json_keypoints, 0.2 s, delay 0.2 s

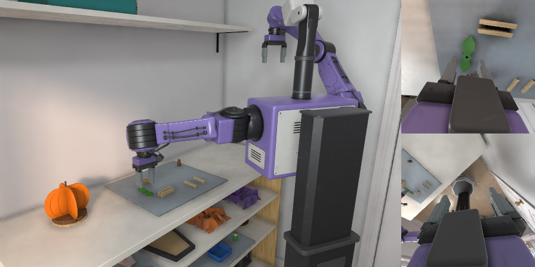R 539 -199 555, 0 0 -100, 0 -100 0, 94. L 398 491 54, 0 1 -100, 42 -91 -1, 48. Base. Camera -780 662 599, 91 -32 -27, -34 -94 0
{"right": {"points": [538.7, -198.8, 674.5, 538.8, -141.9, 554.5, 538.9, -255.9, 554.6]}, "left": {"points": [398.9, 490.4, 174.3, 412.8, 460.2, 54.0, 384.2, 522.2, 54.5]}, "base": [0.0, 0.0, 0.000]}

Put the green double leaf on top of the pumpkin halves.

{"right": {"points": [538.6, -199.1, 674.5, 538.7, -142.1, 554.5, 538.7, -256.1, 554.5]}, "left": {"points": [398.7, 489.6, 164.6, 413.1, 459.3, 44.5, 384.7, 521.4, 44.8]}}
